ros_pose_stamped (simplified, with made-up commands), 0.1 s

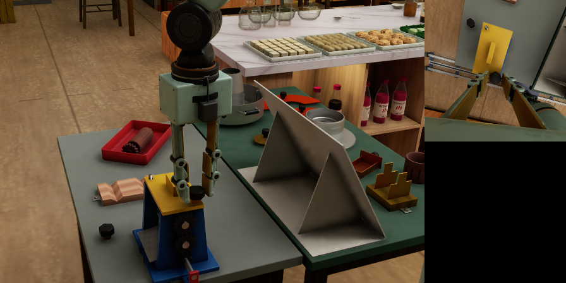R 513 -336 203, 0 0 -100, -99 -15 0, 42. Base. Camera 811 558 756, -31 -85 -43, -94 34 1
pose: {position: {x: 0.5126, y: -0.3364, z: 0.2031}, orientation: {x: 0.757, y: -0.653, z: 0.000, w: 0.002}}
gripper: {position: 0.0419}
base: {forward: 0.0000, left: 0.0000, turn_left: 0.000}

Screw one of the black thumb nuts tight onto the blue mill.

pose: {position: {x: 0.5125, y: -0.3364, z: 0.2030}, orientation: {x: 0.756, y: -0.655, z: 0.000, w: 0.002}}
